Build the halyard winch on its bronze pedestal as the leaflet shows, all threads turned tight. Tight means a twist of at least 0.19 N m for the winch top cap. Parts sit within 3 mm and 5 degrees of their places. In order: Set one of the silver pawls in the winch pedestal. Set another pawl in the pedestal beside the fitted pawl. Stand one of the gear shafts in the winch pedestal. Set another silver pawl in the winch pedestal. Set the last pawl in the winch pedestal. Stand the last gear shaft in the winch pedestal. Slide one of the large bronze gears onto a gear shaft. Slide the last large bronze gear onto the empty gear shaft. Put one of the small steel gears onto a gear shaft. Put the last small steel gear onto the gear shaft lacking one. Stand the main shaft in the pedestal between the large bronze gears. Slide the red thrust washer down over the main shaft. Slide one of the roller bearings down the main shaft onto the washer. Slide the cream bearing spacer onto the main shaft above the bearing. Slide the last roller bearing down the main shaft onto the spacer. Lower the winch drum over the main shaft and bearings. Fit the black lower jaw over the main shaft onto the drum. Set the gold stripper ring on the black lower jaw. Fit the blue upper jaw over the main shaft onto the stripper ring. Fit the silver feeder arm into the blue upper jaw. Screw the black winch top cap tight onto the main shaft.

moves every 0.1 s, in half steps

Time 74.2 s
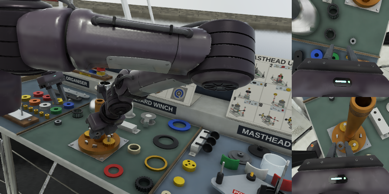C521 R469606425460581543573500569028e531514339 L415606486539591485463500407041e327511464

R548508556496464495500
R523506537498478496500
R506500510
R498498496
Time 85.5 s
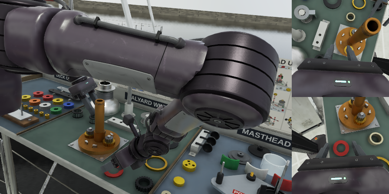C521 R484617402443571542559500580075e526518314 L462598457551585486474501404041e354517471

L542446585500478504500
L546448587500476504500e549466499
L549448590501476505500e563468495
L551450591502478504500e561476494
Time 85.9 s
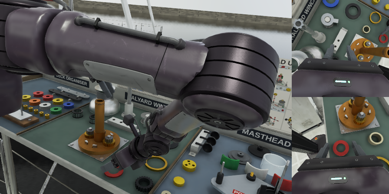C521 R484617402443571542559500580075e526518314 L474586476550587495491500400041e364510470

L552454589502478504500
L549460587501476505500
L549464582501478503500
L546472576501480503500
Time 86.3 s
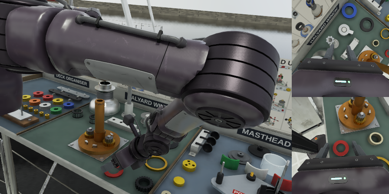C521 R484617402443571542559500581075e526517314 L485579495547588503508500400041e380506467

L542482567501484503500
L529488545502488501500
L509494519
hold
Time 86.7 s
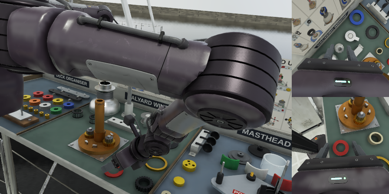C521 R484617401443571542559500581075e526517314 L491577503546589507515500401041e393506462

hold
hold
hold
hold
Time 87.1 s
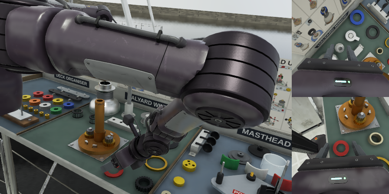C521 R484617402443571542559500580075e526517314 L491577504546589507515500401041e393506462

L498498496
hold
hold
hold
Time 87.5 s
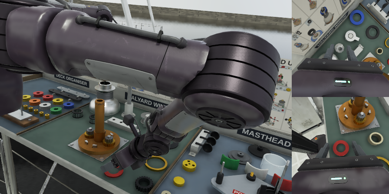C521 R484617402443571542559500581075e526517314 L491577503546589507515500401041e393506462

L495506497
L495516497
L495524497
L494526499498500499500
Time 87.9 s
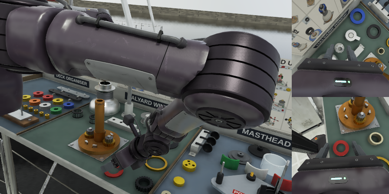C521 R484617402443571542559500581075e526517314 L491581503546589507514500401041e393507462

L496526500
L496520500501500498476
L495510497
L495502497
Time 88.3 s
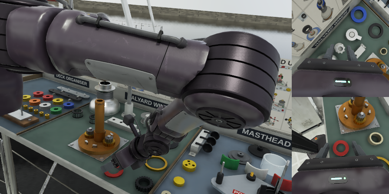C521 R484617402443571542559500581075e526517314 L490585503546588507514500401034e392510463

hold
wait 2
L497494498
L497476498
L497452498
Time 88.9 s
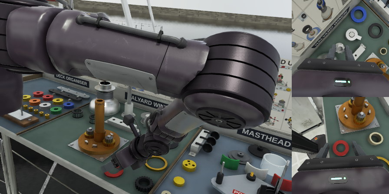C521 R484617402443571542559500581075e526518314 L490583503546588507514500401029e392509462

L497428498
L495412497
L495406497
L492410493
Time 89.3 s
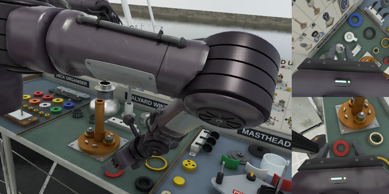C521 R484617401443571542559500581075e526517314 L490566503546588507514500401029e392500462

L484424468
L475436436
L466444412
L461448400
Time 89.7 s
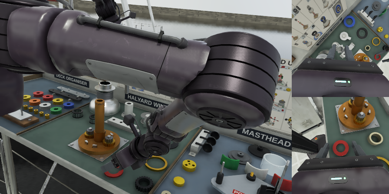C521 R484617402443571542559500581075e526517314 L486552491546588507515500401029e382493464

L457454391
L458458387
L459462385
L459464385e475468492
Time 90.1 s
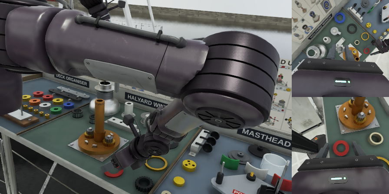C521 R484617401443571542559500581075e526517314 L478543467546588507515501401029e372489465

L459470388e478458487
L461478393e487466487
L464486404e492466486
L471494420e496470486
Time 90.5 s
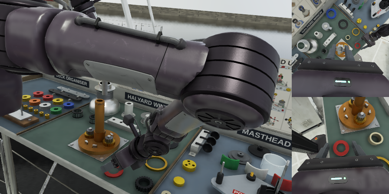C521 R484617401443571542559500581075e526518314 L470538444547588507515501401029e367480463

L483500455e501484491
L493500484
hold
hold
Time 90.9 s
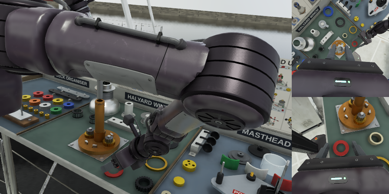C521 R484617402443571542559500581075e526518314 L468539439546588507515500401029e367478461

hold
hold
L495494497
hold
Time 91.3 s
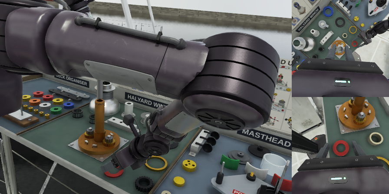C521 R484617401443571542559500581075e526518314 L468538438546588507514500401029e367478461

hold
hold
L496504500
L498510499
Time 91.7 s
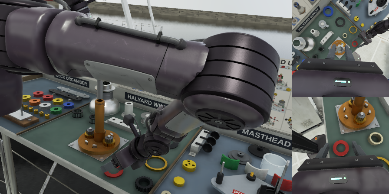C521 R484617402443571542559500580075e526518314 L468539439546588507515500401029e367479462

L498514499
L497516498
L495530497
L497546498
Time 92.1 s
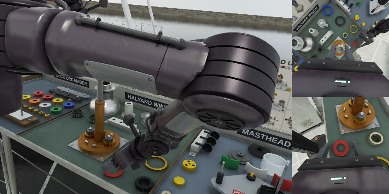C521 R484617401443571542559500581075e526518314 L468546438547588507514500401029e368481463

L496558500
L496560500
L496562500
L495564497
